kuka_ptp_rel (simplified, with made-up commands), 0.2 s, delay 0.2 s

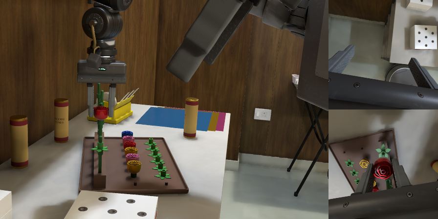R joints 111 34 -122 93 -70 16 -121, 562 -305 196, 0 0 -100, 100 -3 0, 35. L joints -30 128 49 122 -56 15 134, 509 312 408, 45 -22 -87, -45 -89 0, 110. Torso joints 783. Base. Camera 617 683 451, -20 -95 -24, -98 19 6

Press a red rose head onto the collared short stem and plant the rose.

R: PTP_REL {A1 -0.56, A2 0.02, A3 -0.08, A4 -0.13, A5 0.37, A6 -0.43, A7 -0.06}
R: GRIP(25.4)
L: PTP_REL {A1 0.00, A2 0.05, A3 0.02, A4 0.02, A5 0.00, A6 -0.01, A7 0.07}
